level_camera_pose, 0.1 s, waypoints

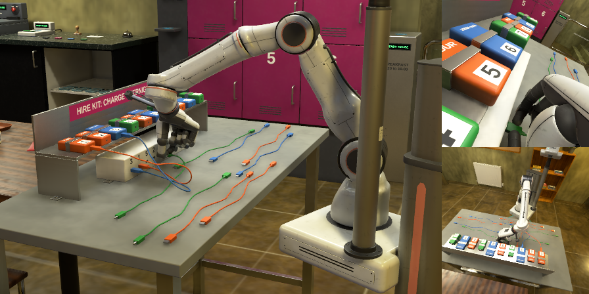R -168 558 1830, -16 98 9, 43 -1 90, 1, tips 24 50 155, 27 82 157, 9 64 89, -14 61 79, -31 60 72. Base. Camera 1401, 0 28 96, 100 0 0
R458639707484598509543499590001t500500500i500500500m500500500r500500500l500500500 B500500500

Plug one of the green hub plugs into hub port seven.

R456639708481597512551499586000t505525487i505474483
